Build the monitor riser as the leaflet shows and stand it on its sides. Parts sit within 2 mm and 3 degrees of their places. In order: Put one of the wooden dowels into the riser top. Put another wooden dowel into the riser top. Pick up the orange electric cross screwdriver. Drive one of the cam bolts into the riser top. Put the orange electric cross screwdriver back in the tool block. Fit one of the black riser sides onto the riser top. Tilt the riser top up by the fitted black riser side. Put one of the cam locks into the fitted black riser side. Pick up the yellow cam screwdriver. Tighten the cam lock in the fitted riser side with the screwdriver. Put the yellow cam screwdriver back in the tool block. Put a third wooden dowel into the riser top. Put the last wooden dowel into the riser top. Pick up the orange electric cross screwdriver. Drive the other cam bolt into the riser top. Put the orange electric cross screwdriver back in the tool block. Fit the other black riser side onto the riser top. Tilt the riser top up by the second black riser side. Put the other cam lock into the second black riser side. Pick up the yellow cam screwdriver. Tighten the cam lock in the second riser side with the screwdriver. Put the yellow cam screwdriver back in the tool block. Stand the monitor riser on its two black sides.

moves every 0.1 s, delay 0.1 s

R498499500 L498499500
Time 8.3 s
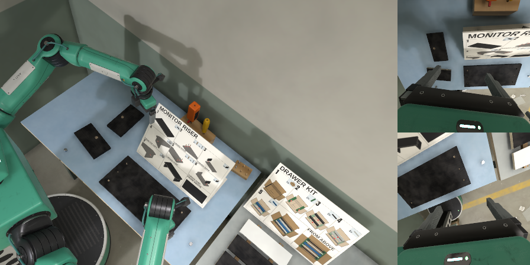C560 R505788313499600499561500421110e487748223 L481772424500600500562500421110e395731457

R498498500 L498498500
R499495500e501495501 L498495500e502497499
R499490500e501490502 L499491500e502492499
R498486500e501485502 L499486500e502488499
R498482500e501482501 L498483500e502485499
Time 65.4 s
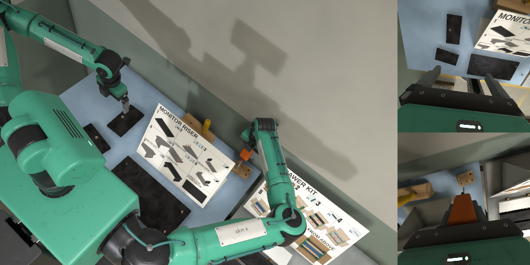C560 R592786385501600500575500433042e593712293 L454753419500600500578500437110e366681444

R494498443e507495450
R492500444
R488501445
R482501447
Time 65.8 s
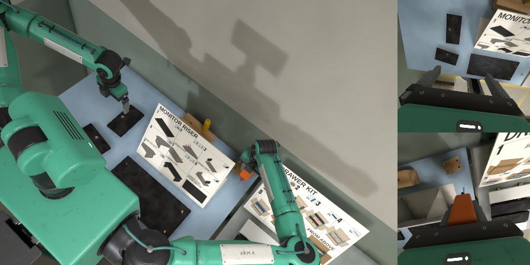C560 R589786361500600501575500433042e596710270 L454753419500600500578500437110e366681444

R477500450
R470500454
R463500459e495495469
R457500465
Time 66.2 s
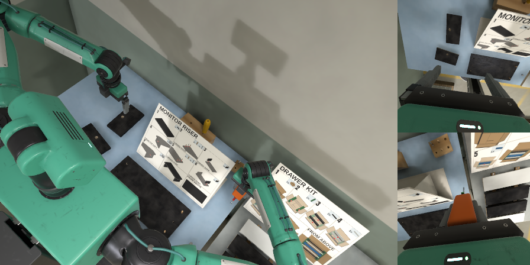C560 R578786342500600501575500433042e594709253 L454753419500600500578500437110e366681444

R452500472
R447500480
R445500488
R445500495
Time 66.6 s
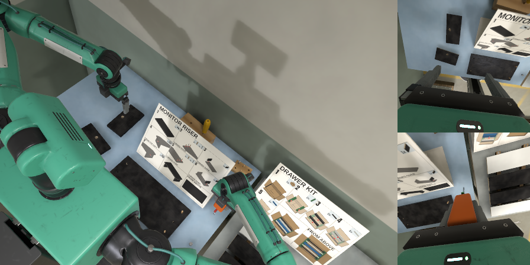C560 R557787333500600500574500433042e593710250 L454753419500600500578500437110e366681444

R444500500500500500500
R444499502e505513537
R445500502e503515542
R451504500e500518540
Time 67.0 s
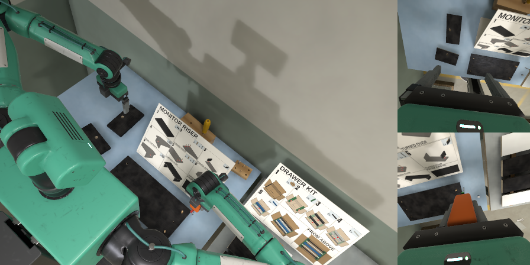C560 R536787333500600500574500433042e594715260 L454753419500600500578500437110e366681444

R459509497e498519533
R473515492
R486518488
R495512490
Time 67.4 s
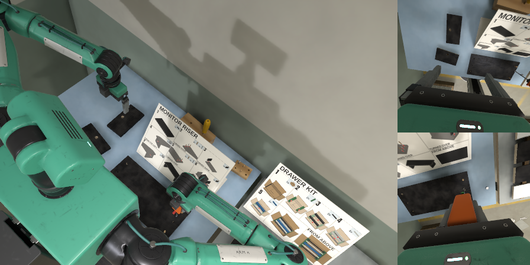C560 R521793330500600500574500433042e593724273 L454753419500600500578500437110e366681444

R499503495
hold
hold
hold
